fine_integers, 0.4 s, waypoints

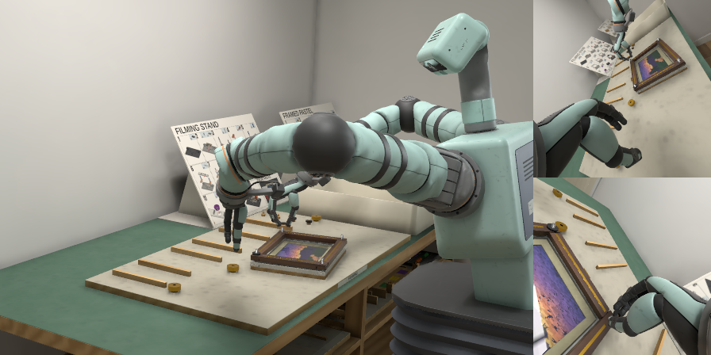R 552 -82 75, 0 0 -100, 91 42 0, 10, tips 12 27 104, 17 49 105, 4 50 106. L 455 291 132, 0 0 -100, -65 76 0, 42, tips 13 -12 104, 18 -66 105, 3 -67 105. Base. Camera -305 1499 560, 49 -85 -20, -86 -50 4
55217,-8223,7498,16857,26501,38,1025,1205,2673,10449,1735,4882,10464,370,5033,10594,45514,29113,13228,10789,-29495,-55,4155,1268,-1235,10412,1788,-6628,10516,336,-6672,10521,0,0,0

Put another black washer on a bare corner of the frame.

55291,-8105,7079,16893,26490,-5,0,1122,3438,10225,1790,4635,10363,359,4496,10342,45523,29170,13204,10788,-29493,-63,4157,1278,-1262,10409,1783,-6622,10514,340,-6679,10517,39,-53,0
